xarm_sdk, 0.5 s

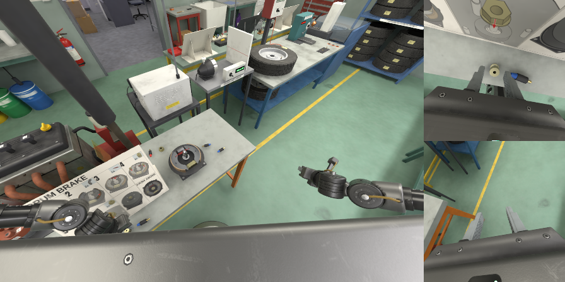R 389 -487 135, 58 -27 -76, -42 -91 0, 50. L 190 381 34, 0 0 -100, 57 -82 0, 42. Base. Camera 124 -4 785, 59 -3 -81, -5 -100 0
right.set_servo_cartesian([388.6, -486.9, 135.5, -179.8, -40.1, -25.1])
right.set_gripper_position(389)
left.set_servo_cartesian([190.4, 381.1, 34.0, -180.0, -0.2, 35.1])
left.set_gripper_position(327)
base.move(0.0, 0.0, 0.0)

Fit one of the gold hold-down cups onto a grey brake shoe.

right.set_servo_cartesian([388.6, -487.0, 135.4, -179.8, -40.1, -25.1])
left.set_servo_cartesian([190.7, 381.0, 27.5, -179.7, 0.1, 35.1])
